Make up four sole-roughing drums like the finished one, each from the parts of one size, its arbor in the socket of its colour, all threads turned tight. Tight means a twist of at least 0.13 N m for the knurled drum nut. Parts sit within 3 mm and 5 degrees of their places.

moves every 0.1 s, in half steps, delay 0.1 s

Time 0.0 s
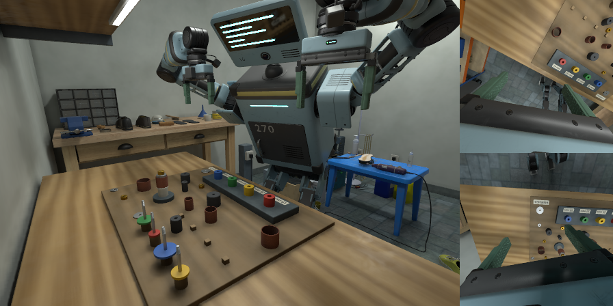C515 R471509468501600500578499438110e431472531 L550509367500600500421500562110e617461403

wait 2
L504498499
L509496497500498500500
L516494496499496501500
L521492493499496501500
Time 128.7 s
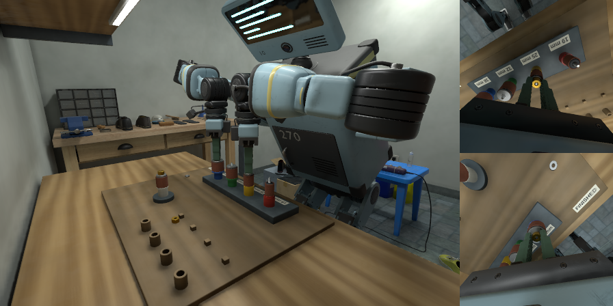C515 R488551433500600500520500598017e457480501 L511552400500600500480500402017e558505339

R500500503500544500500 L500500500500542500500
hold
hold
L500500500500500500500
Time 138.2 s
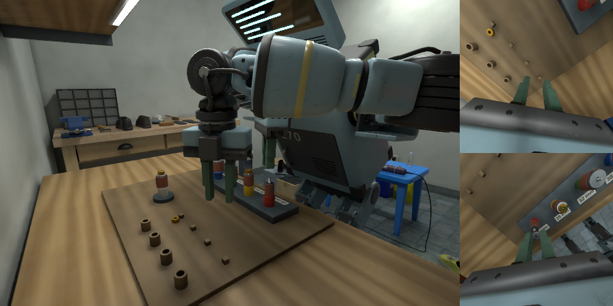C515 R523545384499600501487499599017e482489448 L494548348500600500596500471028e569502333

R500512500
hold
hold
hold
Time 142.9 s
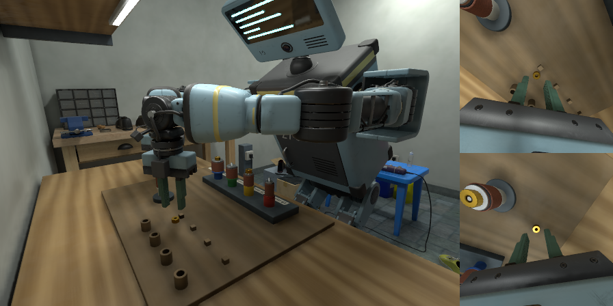C515 R444563431499600500405499531032e450506507 L466564374500600500595500469032e541510356

R501500499
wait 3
R500508500 L500510500
R497520500 L500520500
R497534500 L500534500
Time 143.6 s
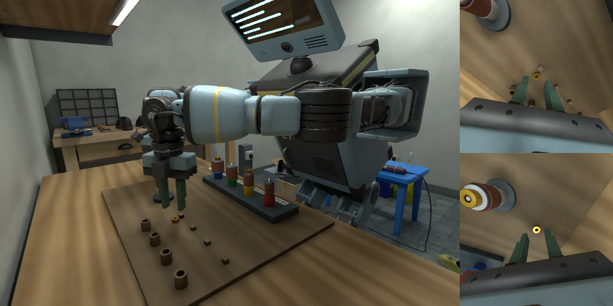C515 R443565430499600500405499531032e450507507 L466566374500600500595500469032e541511356

R500540500 L500540500
R500534500 L500534500
R500520500 L500520500
R500510500 L500510500
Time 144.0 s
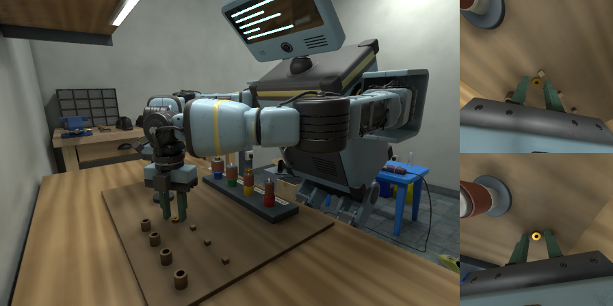C515 R443572430499600500405499531032e450510506 L466573374500600500595500469032e540514356

hold
hold
R500500500500500500478 L500500500500500500478
hold
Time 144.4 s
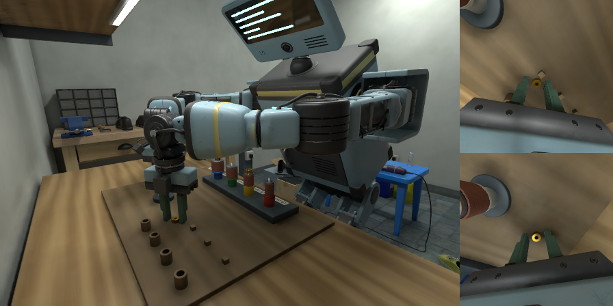C515 R443573430499600500405499531026e450510506 L466574374500600500595500469026e540515356

hold
hold
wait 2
R500486500 L500486500500492500500
R500470500500496500500 L503470500500480500500e506478494
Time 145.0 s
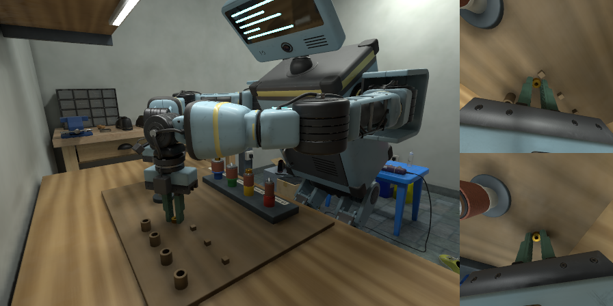C515 R443572430499600500405499531016e450510506 L466573374500600500595500469017e540514356

R504452499500472500500 L516454502500456500500e515470483
R514444498500446500500e501468501 L530448505500432500500e520470475
R530448494500426500500 L546454508500418500500e531476465
R546458490501414499500 L559464510500412500500e541482459
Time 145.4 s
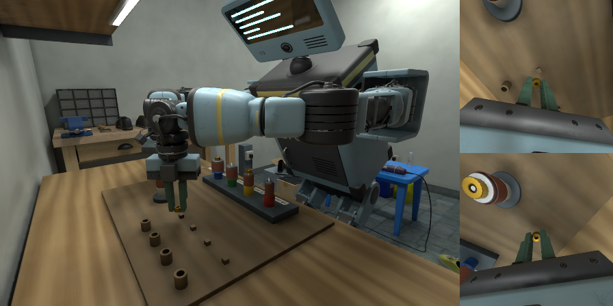C515 R445562430499600499400499504016e450504507 L470564375500600500600500507017e545508351

R556470486501406499500 L566472512501406499500e543482459
R558476486500402500500 L566474512501402499500
R558480486500402500500 L565474510501402499500
R558478486501402499500 L563472511501402499500
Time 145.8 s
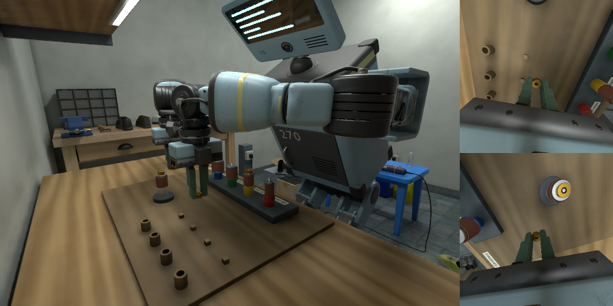C515 R457556427500600499421499439016e451502503 L484557377499600500572501570017e554505342

R557478487501404499500 L562474510501402499500e540480473
R557480487500404500500 L562476510500402497500
R560480487500400500500e505490473 L563474511500398497500
R561478486501398499500e506486469 L565472513501398499500
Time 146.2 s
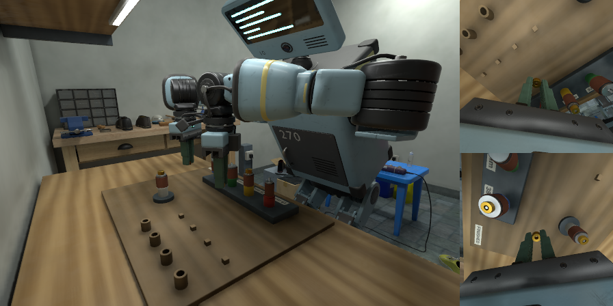C515 R469551424500600499481499402016e452501498 L497552379500600500508500600017e563501337

R561478486503398500500 L565472510500398500500
R561478486501398501500 L566474512500398500500
R560478487500398500500 L566472512501402499500e543476484
R560478487501398499500 L565474510501404499500e543472487
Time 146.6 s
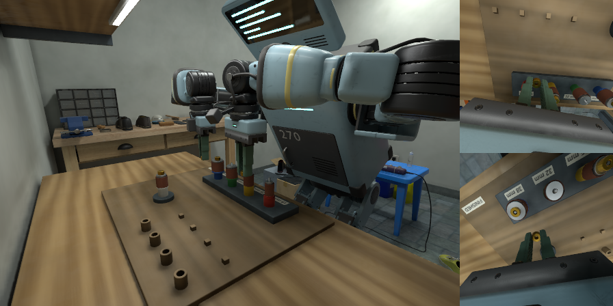C515 R482546421500600500554500416016e453499491 L511546382500600500438500579017e572496332

R560478487501402499500 L556490510500408500500e538480488
R560480484501404499500 L545510510500414500500e530488491
R554494487501406499500 L527522505501432499500
R546512490500408500500 L510522502500452500500
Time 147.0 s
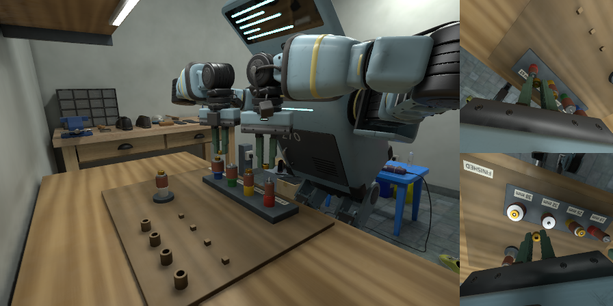C515 R495542418501600501596499473016e456499482 L522545384500600500403500526017e578493330

R527524494500424500500 L501518499500474500500
R511524497500446500500e500512494 L499506501500490500500
R503516500500470500500
L500500500
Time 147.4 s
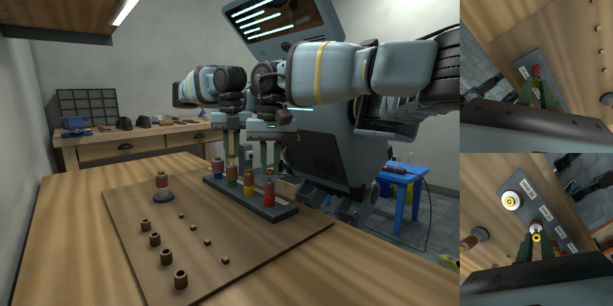C515 R500546417501600501597499523016e457501479 L523548384500600500400500509017e578494330

hold
hold
hold
R497508500 L500508500
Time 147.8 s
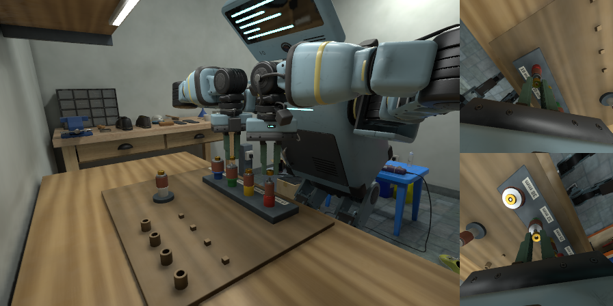C515 R500547417500600501597500524016e457502479 L523548384500600500400500509017e579494330

R496516501 L500514500
R496520501 L500518500
R499518501 L500516500
R500512500 L500510500
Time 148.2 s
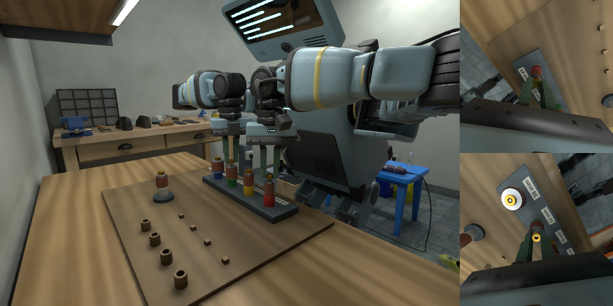C515 R499550417500600501597499524016e456504480 L523551384500600500400500509017e578496330

R500504500
hold
hold
R500504500500544500500
R500504500500588500500 L500502500500508500500
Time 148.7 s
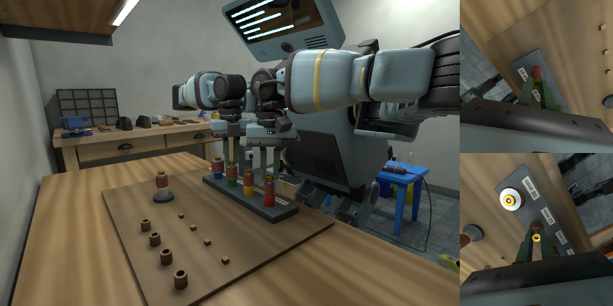C515 R500550417500600501598499521016e456504480 L523551384500600500400500509017e578496330

R499504499500608500500 L499502499500544500500
R497504500500610500500e500490503 L499502499500586500500
R497504500499610501500 L499502499500606500500e497510500
R497504500499610501500 L500502500500610500500
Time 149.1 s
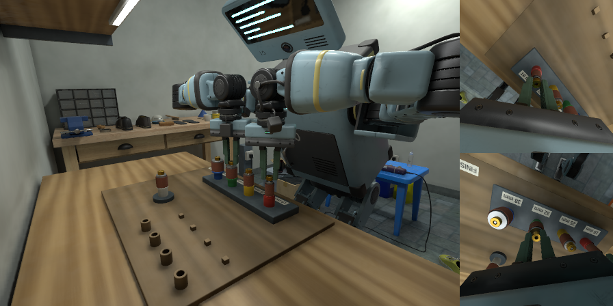C515 R500550417501600500585499447016e456502480 L523551384500600500412500548017e578498330

R497504500500610500500 L499502499500612500500
R497504500500610500500 L499502499500610500500e499508499
R497504500499612501500e501486501 L499502499500610500500
R496504501499610501500 L500502500500610500500
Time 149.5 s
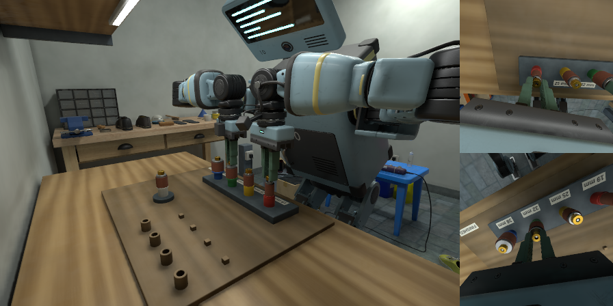C515 R500550417501600500520499402016e456500480 L523551384500600500475500597017e578500329

R496504501500610500500 L499502499500610500500
R496504501500610500500e503484503 L499502499499610499500e499506499
R496504501500612500500 L500502500499610499500
R496504501499610501500 L500502500500610500500
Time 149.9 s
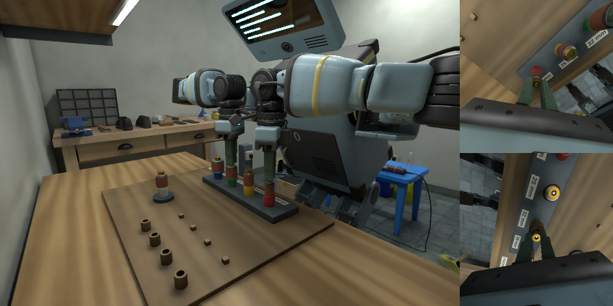C515 R500550417501600499444499417016e457497481 L523551384500600500553500585017e577502329

R496504501500612503500 L500502500500610500500e500506500
R497504503501612501500 L500502500500610500500
R497504503500612500500 L500502500500610500500
R497504503499610501500 L500502500500612500500
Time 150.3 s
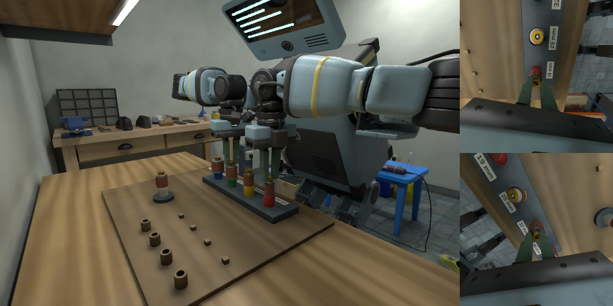C515 R500550417500600499402500483016e457494481 L523552384500600500598500521017e577504329

R497504503500610503500e504480502 L500502500500612500500
R497504503501612501500 L500502500500610500500e496506501
R497504503501612501500 L500502500500610500500
R497504503501610501500e506480500 L500502500500610500500e501502501
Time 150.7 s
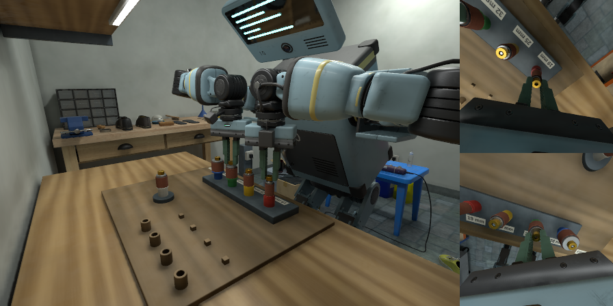C515 R500551417500600499420500559016e458491481 L523552384500600500582500443017e577506329

R497504503501610501500 L500502500500610500500
R497504503501610501500 L500502500500610500500
R497504503501610501500 L500502500500610500500e500508500
R497504503500610500500 L500502500500610500500
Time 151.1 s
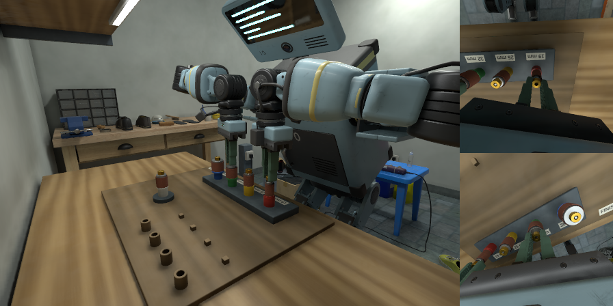C515 R500551417500600500477500597016e459487481 L523552384500600500524500403017e577507329

R499504501500612500500 L500502500500612500500
R499504501501602501511e510476499 L500502500500602500510
R499504501501566501500 L500502500500564500500e501498499
L500502500500524500500
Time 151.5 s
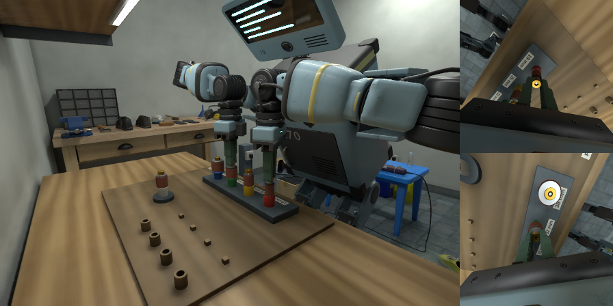C515 R500551417500600501557499582025e461482481 L523552384500600500443500418027e577509329

L499498499
R500500500500494500500 L500500500500492500500
R499500499500458500500 L500500500500454500500
R500500500500418500500 L500500500500412500500
